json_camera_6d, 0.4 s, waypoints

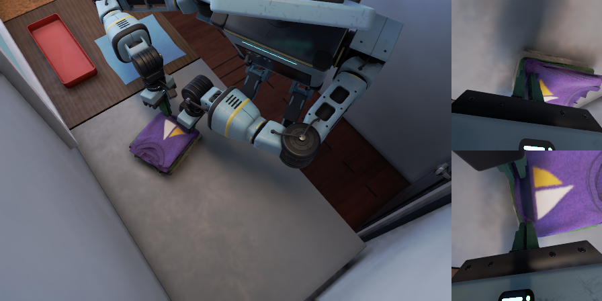R -197 -129 1145, 14 60 79, -54 71 -45, 3. L -115 -77 1123, -19 41 89, -54 71 -44, 8. Base. Camera 1827, 2 -43 -90
{"right": {"position": [-0.197, -0.129, 1.145], "rotation": [0.832, 0.363, -0.419, -0.537, 0.715, -0.448], "gripper": 0.003}, "left": {"position": [-0.115, -0.077, 1.123], "rotation": [0.817, 0.570, -0.085, -0.544, 0.714, -0.441], "gripper": 0.008}, "base": [0.000, 0.000, 0.000]}

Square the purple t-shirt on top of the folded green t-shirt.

{"right": {"position": [-0.198, -0.133, 1.140], "rotation": [0.825, 0.374, -0.423, -0.544, 0.726, -0.421], "gripper": 0.005}, "left": {"position": [-0.116, -0.079, 1.118], "rotation": [0.820, 0.565, -0.088, -0.547, 0.730, -0.410], "gripper": 0.008}, "base": [0.000, 0.000, 0.000]}
